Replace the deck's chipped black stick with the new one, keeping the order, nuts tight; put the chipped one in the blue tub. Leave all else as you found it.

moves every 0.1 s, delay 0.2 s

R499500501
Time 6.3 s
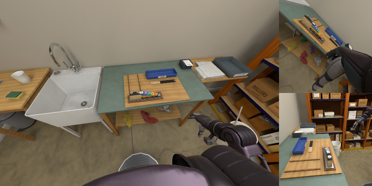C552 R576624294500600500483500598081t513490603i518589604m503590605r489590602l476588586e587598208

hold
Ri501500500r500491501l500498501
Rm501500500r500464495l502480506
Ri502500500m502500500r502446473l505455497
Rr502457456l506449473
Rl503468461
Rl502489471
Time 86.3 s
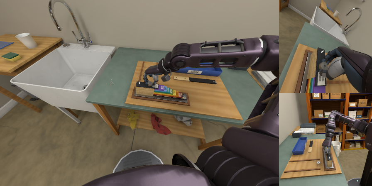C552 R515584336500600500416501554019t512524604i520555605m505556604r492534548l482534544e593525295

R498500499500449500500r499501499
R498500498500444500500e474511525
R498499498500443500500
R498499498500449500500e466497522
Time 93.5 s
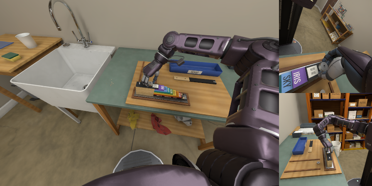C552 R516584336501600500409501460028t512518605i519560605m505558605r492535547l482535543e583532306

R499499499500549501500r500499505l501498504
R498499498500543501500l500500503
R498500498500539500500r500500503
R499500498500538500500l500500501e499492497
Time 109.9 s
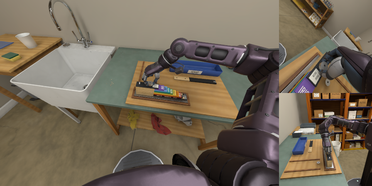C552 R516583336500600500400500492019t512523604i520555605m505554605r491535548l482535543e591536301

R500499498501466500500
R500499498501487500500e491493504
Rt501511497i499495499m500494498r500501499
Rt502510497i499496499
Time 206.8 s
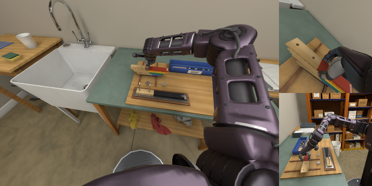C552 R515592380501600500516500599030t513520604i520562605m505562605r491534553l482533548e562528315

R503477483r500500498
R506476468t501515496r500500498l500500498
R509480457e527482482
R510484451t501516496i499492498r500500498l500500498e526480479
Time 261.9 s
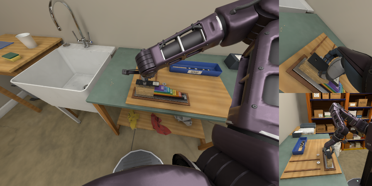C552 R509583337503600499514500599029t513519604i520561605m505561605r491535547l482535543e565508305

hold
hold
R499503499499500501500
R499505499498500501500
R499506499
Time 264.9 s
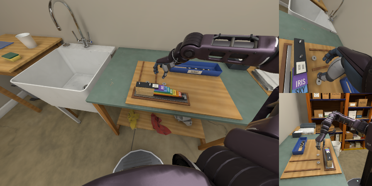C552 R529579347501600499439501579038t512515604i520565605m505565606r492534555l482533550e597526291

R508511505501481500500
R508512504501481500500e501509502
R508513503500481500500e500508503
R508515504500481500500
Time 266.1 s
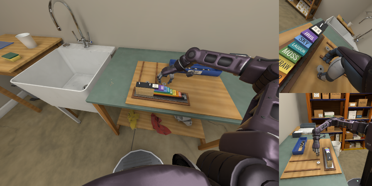C552 R540600353500600499403500523038t512515604i520565605m505565606r492534555l482533550e597542295

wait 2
R500504499
R500508499
R500510499
R499509499
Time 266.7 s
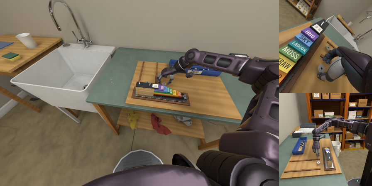C552 R540600353500600500403500523038t512515604i520565605m505565606r492534555l482533550e597542296

R499505499
hold
hold
R499500499t500506500i500494500m500493500
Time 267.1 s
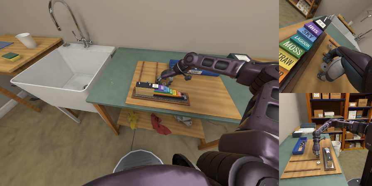C552 R540604353500600500403500524038t512515604i520565605m505565606r492534555l482533550e597544296

R499500500t500512500i500488500m500487500
Rt500506500i500493500m500493500
Rt501506499i500497499m500497498
Rt501510497i499497498m500496497r500500498l501500498
Rt501515496i499494498m500493497
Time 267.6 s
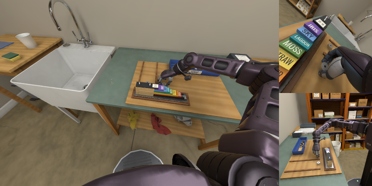C552 R540604353500600500403500524022t512522605i520556606m505557606r492534555l482533550e597544296

Rr500500497
Rt500510497i500495499l501500498
Rt500507498i500497499m500494498r500500498
Rr500500498l500500498
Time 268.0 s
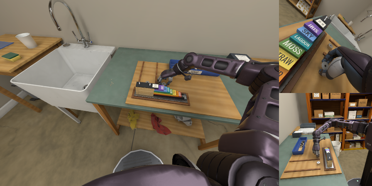C552 R540604353500600500403500524019t513524604i520555605m505557605r492534553l482533548e597544296

R499498499t500508498r500500498l500500498
R499490499i499497500r500500498e500492499
R499479499
R499469499501495500500m500495499r500501498l500501498
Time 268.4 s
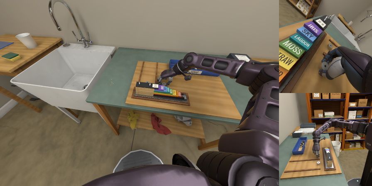C552 R540604353500600500403500524020t513524604i520555604m505557605r492534551l482533546e597544296

R499463499500490500500
R499465499500486500500
R498471499500483500500t500510498i500496499m499494498r500501499l500501499
R497474499500482500500t500508498i500497499m499495498
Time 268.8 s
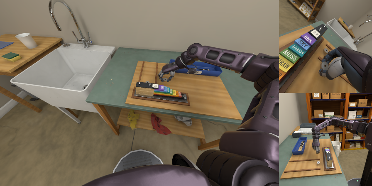C552 R540592353500600500401500517020t512524604i520555605m506557605r492534549l482534544e597539296

R496477497500482499500
R493480495500482499500r499501499e487489510
R491483493500482500500
R487485491500481500500
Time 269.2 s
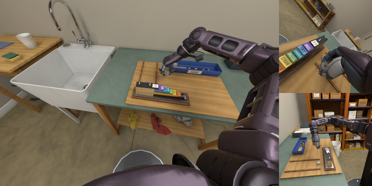C552 R539581352500600500400500491020t512524604i520555605m505557605r492535548l482535543e593536299

R485489489500481500500e485484508
R483493489499482499500e481475507
R482495488500482499500e480473506
R481497486500482500500e480476505
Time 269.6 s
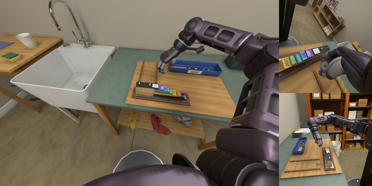C552 R535575349500600500407500464020t512524604i520555605m505557605r491536547l482535543e587531303

R480499485500483500500e479478505
R476500483500482500500e478482505
R473500482500483500500e480488505
R474500481500489500500e488495504
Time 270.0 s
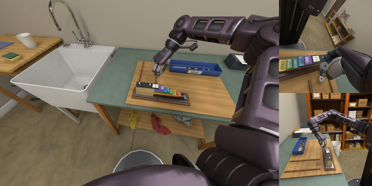C552 R527574344500600500420500440020t512524604i520555605m505557605r491536547l482535543e578520305

R477499483e496501503
R486499489
hold
hold
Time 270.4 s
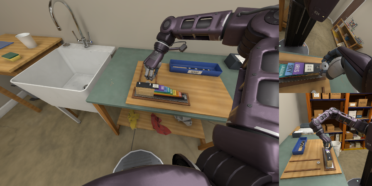C552 R517574337500600500431501428020t512524604i520555605m505557605r491536547l482535543e573517307

hold
R500507499e503508502
R501513498e506514503
R502515499
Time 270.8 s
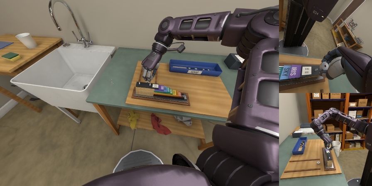C552 R515574336500600500431500428020t512524604i520555605m505557605r491536547l482535543e573518307

R501512499
R499510498
R499508499
R499507499
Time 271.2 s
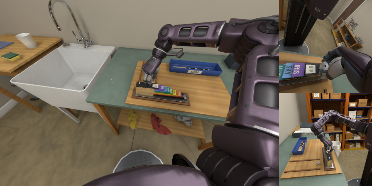C552 R516581336500600500431500428020t512524604i520555605m505557605r491536547l482535543e574523308

R499506499
hold
hold
hold
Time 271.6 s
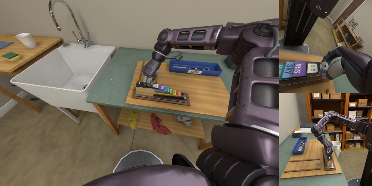C552 R516583336500600500430500428020t512524604i520555605m505557605r491536547l482535543e574524309

R499499499500505500500t499510498i499495499m501494499
R499499499500513500500e514507495
R499499499500529500500e527514489
R500499499500543500500e534510481
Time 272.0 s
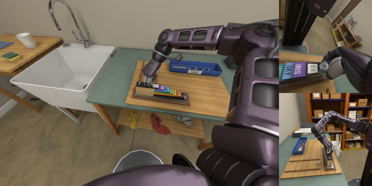C552 R516583336500600500424500435020t511524604i520555605m506557606r491536547l482535543e577525308

R500499499500550500500t502510497m499494498e535507476
R499499499500551500500t503511497i499495498m499492497
R499499499501549500500t503513496i499494498m499491496
R499499499501546500500i499493498e507473481
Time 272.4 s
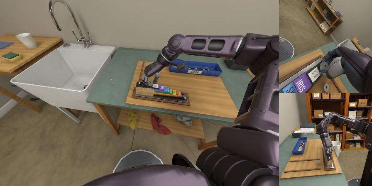C552 R516583335501600500401501488019t510524604i520555605m506557606r491536547l482535543e588528302

R499499499500542501500t502513496
R499499499500538501500e496479492
R499500499499536500500e498496499
R499500499500541499500e499512508
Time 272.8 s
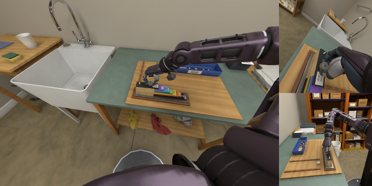C552 R516583335500600500417500556019t511525604i520555605m505557606r491536547l482535543e591517294

R499499499500548499500e495518516
R499499500501552500500
R499499500501553500500t504512497e465486522
R499499499500553500500e450466517
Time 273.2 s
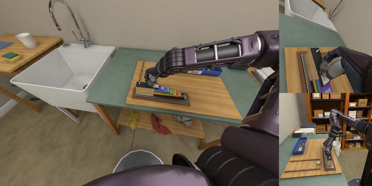C552 R515583335500600499460501592019t511525604i520555605m505557606r491536547l482535543e590521297

R499500499500552500500e438455509
R499500499500552500500e430452500
R500499499500553499500e426457493
R500499499500552499500e432470491
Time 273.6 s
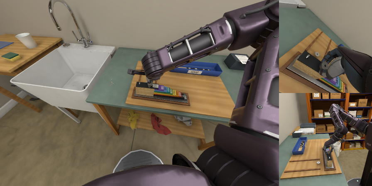C552 R515583335500600500534500594019t513525604i520555605m505557605r491536547l482535543e570509304

R500499500501552500500e446487496
R500499499501537500500t500513496i498492498m500493498
R499499499500516500500
hold
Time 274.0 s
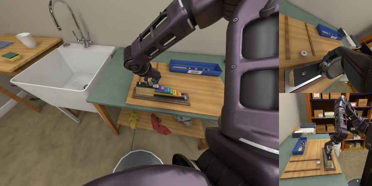C552 R516583336500600501589500545019t513524604i520555605m505556605r491536547l482535543e543497302

hold
R500499498500498500500t502513496i499494498m500494498
R500499498500496500500t501506499i500497499m500497499
R500499498500488500500t500499500i500501500m500501500
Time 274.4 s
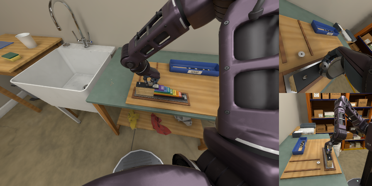C552 R515583336500600500592500540019t512524604i520555605m505556605r491536547l482535543e540497302

R501498498500478500500t499497500i500502500m500503500
R501498499500463500500t499496500i500504500m500505500e522492492
R500499499500451500500m500503500e539499494
R499500498500445500500e561517500
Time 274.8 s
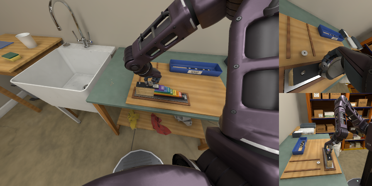C552 R516583336500600500580500560024t513521605i520557605m505558606r491536547l482535543e543496301

R499500498500443500500t500499500r500499502l500499502e576535503
R499500499500443501500r500498505l500499503e580549499
R499500500500444501500r500500504l501498503e575558493
R500500500501447500500i500501500r500500502l501499504e559552488
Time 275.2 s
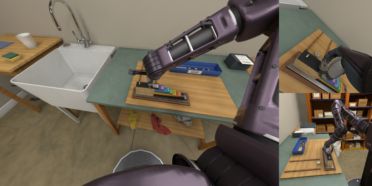C552 R515583335500600499511501599028t512519605i520559605m505560606r491535548l482534544e566502300

R500499500500449500500r500500502
R500500500500451500500l500500503
R499500501500454501500r500500502e515519494
R499499501500455501500r500500502e510529502
